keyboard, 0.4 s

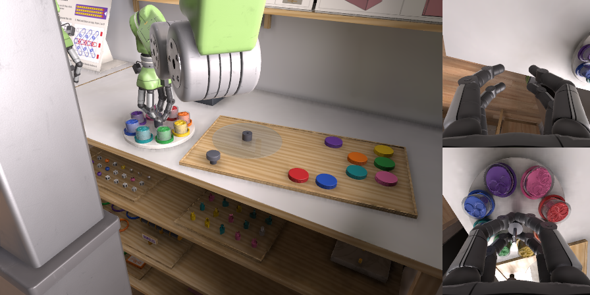R -180 426 882, 0 100 0, 67 0 74, 0, tips 19 -7 146, 18 4 146, -18 5 146, -18 -6 147. L -463 342 950, 0 100 0, 96 0 -29, 40, tips 18 28 147, 18 -28 147, -18 -28 146, -18 28 147. Base. Camera 1277, 0 52 86, 100 -1 0

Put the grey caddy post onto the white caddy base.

R> f3 e20 thumb 1 3 -2 index 0 -3 -3 middle 0 -4 -3 ring 0 3 -3
